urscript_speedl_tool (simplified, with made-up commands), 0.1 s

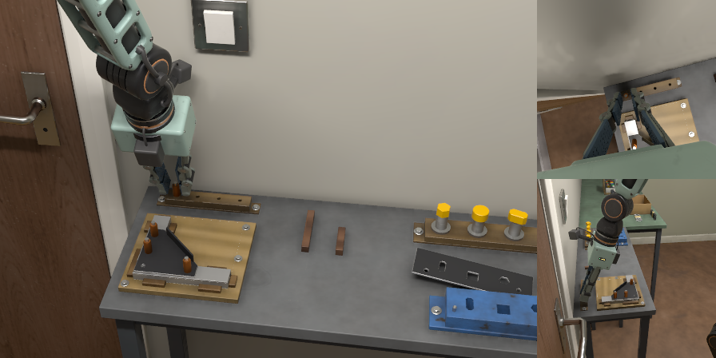R -152 782 942, 5 93 35, 99 0 -15, 21. Camera 829, -1 64 77, 100 2 0

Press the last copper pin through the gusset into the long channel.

speedl(in_tool([-0.005, 0.000, 0.012, 0.00, 0.00, 0.00]), a=5)
rq_move(217)
